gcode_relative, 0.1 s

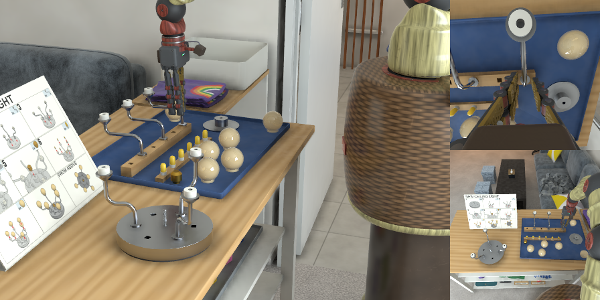R 629 -342 947, -6 2 -100, -35 -94 0, 26. Base. Camera 436 1673 1602, 3 -93 -36, -100 -3 0

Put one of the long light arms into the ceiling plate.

G91 G1 X-0.4 Y-0.3 Z-0.5
